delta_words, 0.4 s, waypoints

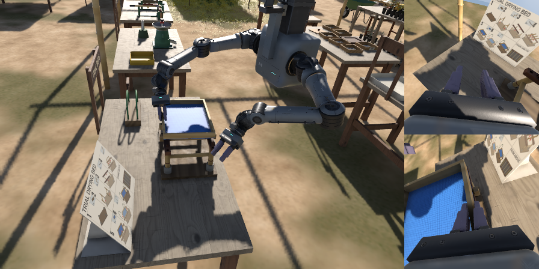R -157 824 1296, 17 68 -72, -98 15 -10, 15. L 122 808 985, -59 59 -55, -68 0 73, 42. Base. Camera 1079, 4 58 82, 100 -6 0

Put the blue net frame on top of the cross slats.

R right 1 down 16 away 1 tipaway 0 close 15 L right 0 B500499500
